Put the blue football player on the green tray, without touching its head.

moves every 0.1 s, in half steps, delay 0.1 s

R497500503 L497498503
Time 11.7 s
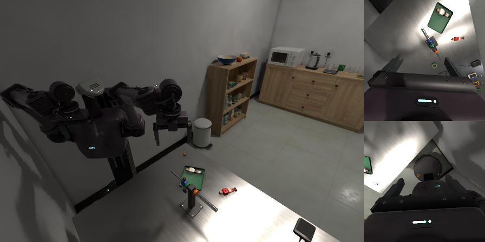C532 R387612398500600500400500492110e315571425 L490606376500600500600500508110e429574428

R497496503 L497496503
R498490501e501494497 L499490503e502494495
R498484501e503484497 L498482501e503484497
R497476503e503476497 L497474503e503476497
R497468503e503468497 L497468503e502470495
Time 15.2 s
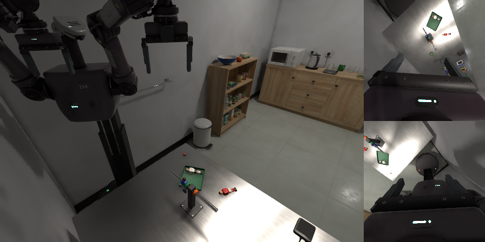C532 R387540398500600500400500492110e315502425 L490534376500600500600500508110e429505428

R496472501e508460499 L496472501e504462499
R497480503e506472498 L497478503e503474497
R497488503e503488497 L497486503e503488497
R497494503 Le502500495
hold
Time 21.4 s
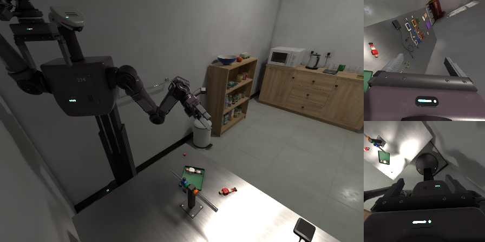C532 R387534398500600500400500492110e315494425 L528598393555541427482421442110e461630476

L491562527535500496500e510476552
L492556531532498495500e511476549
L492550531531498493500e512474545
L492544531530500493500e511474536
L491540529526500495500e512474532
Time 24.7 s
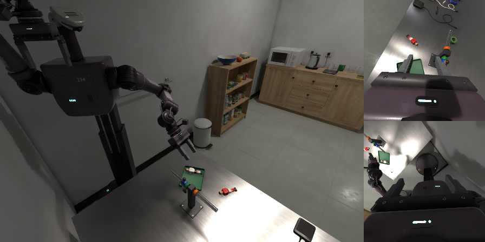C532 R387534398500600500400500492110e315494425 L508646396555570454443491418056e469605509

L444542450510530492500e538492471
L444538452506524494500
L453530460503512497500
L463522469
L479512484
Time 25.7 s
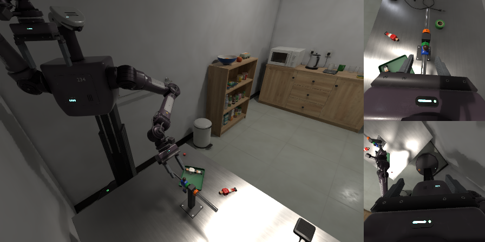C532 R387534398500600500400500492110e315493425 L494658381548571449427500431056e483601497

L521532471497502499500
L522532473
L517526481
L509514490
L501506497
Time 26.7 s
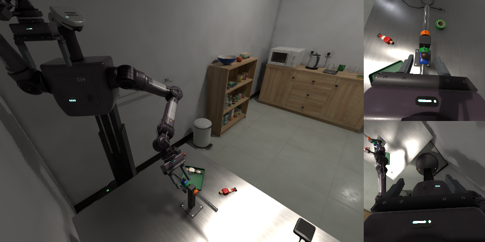C532 R387534398500600500400500492110e315493425 L500667374548570448427500432056e487602488

L497498503500500500460
hold
L498498501500500500460
L498498501500500500472
hold
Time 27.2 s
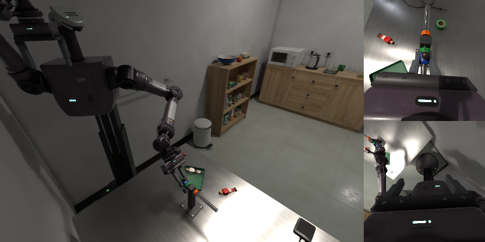C532 R387534398500600500400500492110e315493425 L500667374548571448427500432024e487603489

hold
L494498502
L487498511
L475498524
L459498540
L448498551
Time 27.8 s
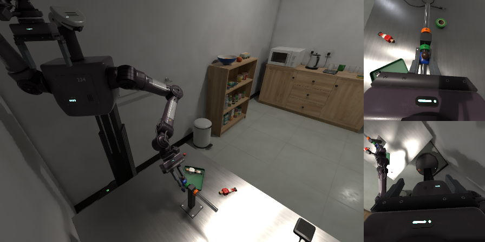C532 R387534398500600500400500492110e315493425 L497667378548571448427500432023e488599491

L444498557e515460512
L443496555
L445498552
L448498549
L454498542
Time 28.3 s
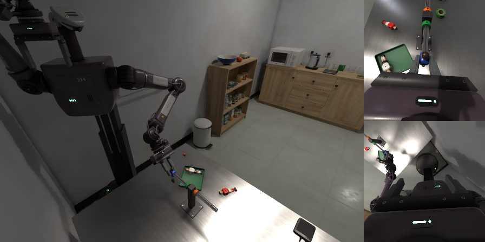C532 R387534398500600500400500492110e315494425 L483667393548571448427500432023e495587488

L466498534
L482498521
hold
hold
hold
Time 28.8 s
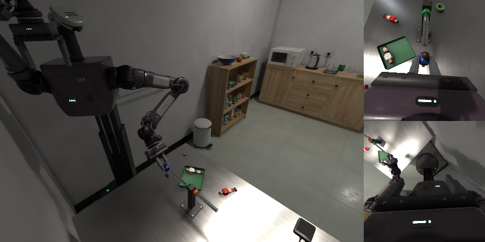C532 R387534398500600500400500492110e315494425 L477667398548571448426500432023e496586484

L498498501485478516500
L496498501469454532500
L495498504459440545500
L496496501451430552500
L499498503448424555500
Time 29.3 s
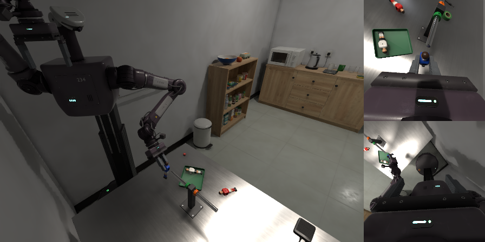C532 R387534398500600500400500492110e315494425 L477667398548571448460464415023e487595497

L499498503448424555500
L498498501450426555500
L497498503451428552500
L497504510464448536500
L498510518480468522500
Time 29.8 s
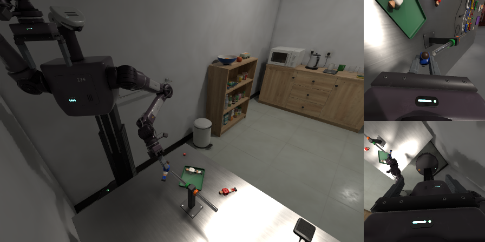C532 R387534398500600500400500492110e315494425 L477667398548571448538430440023e468605509

L501514521485476518500
L506516521483474519500
L511516519483472519500
L514516516483472519500
L520516514485474518500
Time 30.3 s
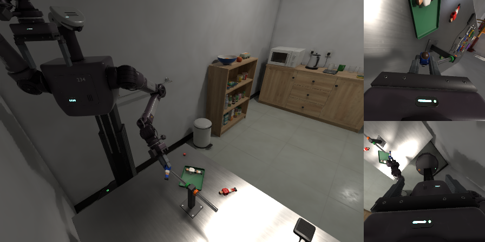C532 R387534398500600500400500492110e315494425 L479671403548571449566432467023e458606515

L525516510485474518500
L528516507483472519500
L530518506483472519500
L531518504483472519500
L533516503483472519500
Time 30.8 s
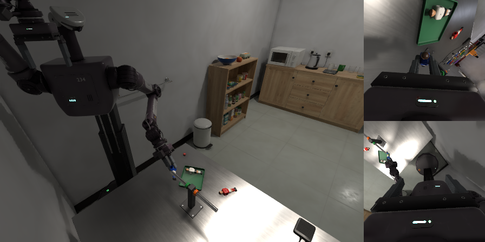C532 R387534398500600500400500492110e315494425 L486677405548573451582443497023e450609517

L532516501483472519500
L532518501483472519500
L533518498483474519500
L533516498483474519500
L532516499483472519500
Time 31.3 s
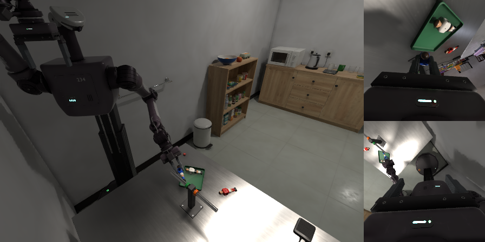C532 R387534398500600500400500492110e315494425 L496682405547574453588461528023e443615514

L529518498483472519500
L526518497483472519500
L523518498483472519500
L519518499485474518500
L517516500485476516500
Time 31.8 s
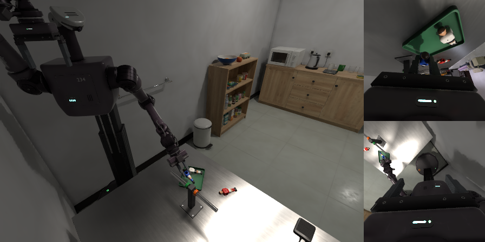C532 R387534398500600500400500492110e315494425 L504688404546576454582484556023e438622507

L511514502486478514500
L505510502491484512500
L501504502496492506500
hold
hold
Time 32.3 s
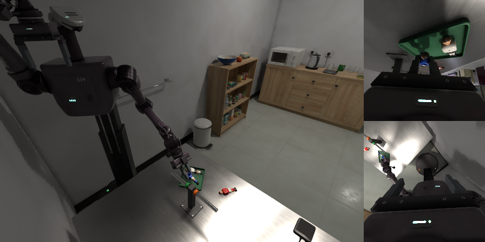C532 R387534398500600500400500492110e315494425 L507692404545577454572500570023e434626502

L499506503500500500500
L499516503
L498520501
L498520501
L498516501500498500500
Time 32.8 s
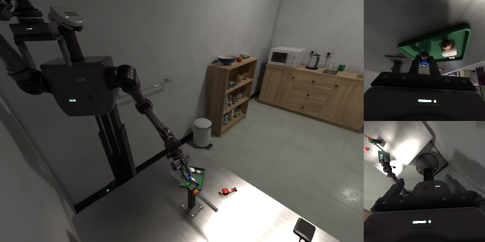C532 R387534398500600500400500492110e315494425 L508695404545576454572500570023e434627501

L498508501
hold
hold
hold
L497502503503500501515
hold
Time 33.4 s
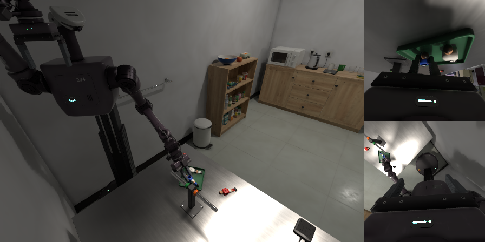C532 R387534398500600500400500492110e315494425 L508697404546576454571500570023e434627500

L497502503500500500500
hold
hold
hold
L499494503
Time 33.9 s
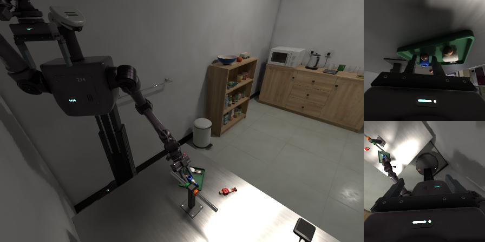C532 R387534398500600500400500492110e315494425 L507697404546576454571500570038e434627500

L493478509
L485456516
L475432524
L469418531
L470426530e480470537
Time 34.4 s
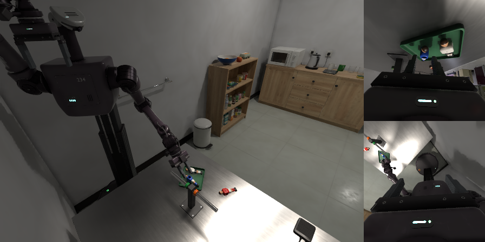C532 R387534398500600500400500492110e315494425 L505688407546576454571500570038e431624505

L475442524
L488468513
hold
hold
hold
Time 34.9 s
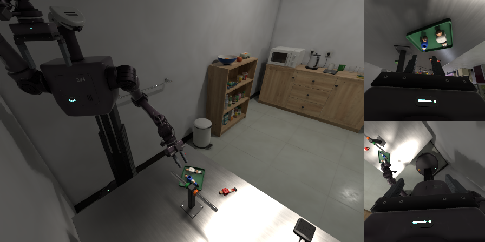C532 R387534398500600500400500492110e315494425 L500676412546576454571500570038e427619511

L496498501
hold
hold
hold
hold
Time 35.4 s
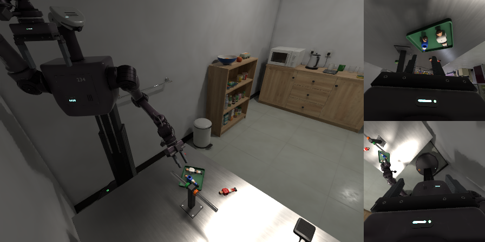C532 R387534398500600500400500492110e315494425 L500676412546576454571500570038e427619511

hold
hold
hold
hold
hold
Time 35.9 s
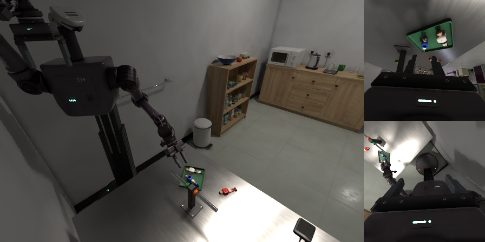C532 R387534398500600500400500492110e315494425 L500676412545576454571500570038e427619511

hold
hold
hold
hold
hold
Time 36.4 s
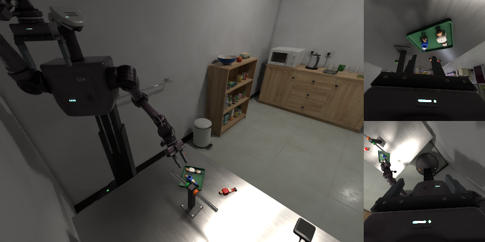C532 R387534398500600500400500492110e315494425 L500676412546576454571500570038e427619511

done
